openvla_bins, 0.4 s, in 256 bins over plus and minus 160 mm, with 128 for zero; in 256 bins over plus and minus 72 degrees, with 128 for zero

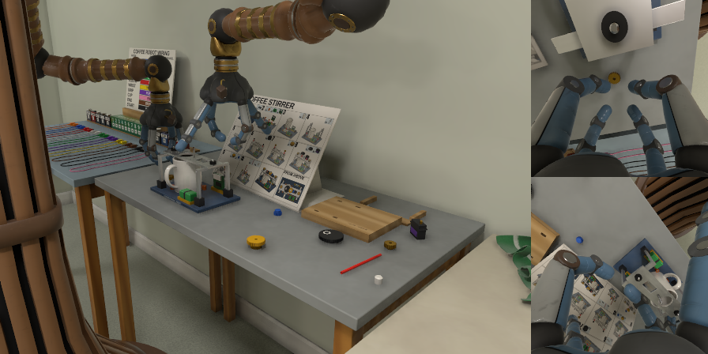R -96 -88 1110, 0 95 32, -69 -23 68, 29, tips 0 -25 163, 143 0 161, 0 24 162, -140 0 163. L -332 -63 1409, -1 95 31, -27 29 -92, 48, tips 0 34 179, 34 0 179, 0 -34 179, -34 0 179. Base. Camera 452, 1 -95 -31

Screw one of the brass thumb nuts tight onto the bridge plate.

195 127 98 128 128 128 38 128 128 128 128 128 128 128 128 128 127 128 127 139 144 126 127 119 125 63 128 128 128 128 128 128 128 128 128 128 128 128 128 128 128
